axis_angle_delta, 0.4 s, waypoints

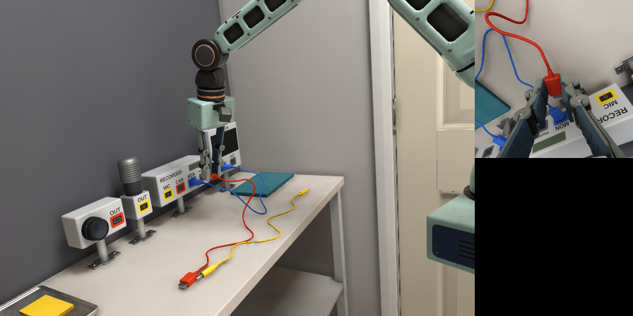R 569 278 139, 24 1 -97, -7 100 0, 20. Camera -178 712 360, 80 -55 -23, -59 -80 -13

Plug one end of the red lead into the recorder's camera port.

position: 3.4 1.2 -2.8; rotation: 0.03 -0.03 1.00 15.8; gripper: 0.0
